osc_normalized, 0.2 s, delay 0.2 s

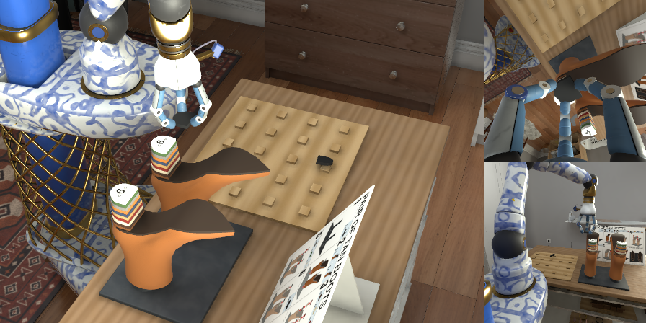R 397 -262 298, 1 1 -100, 45 -89 -1, 34, tips 0 -24 146, 22 12 146, -22 13 146. Base. Camera 882 -1193 1100, -27 70 -66, 94 35 -2

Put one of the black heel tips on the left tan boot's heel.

[-0.046, -0.045, -0.037, 0.000, 0.000, 0.000, 0.73, 0.000, 0.000, 0.000, 0.000, 0.000, 0.000, 0.000, 0.000, 0.000, 0.000, 0.000, 0.000]
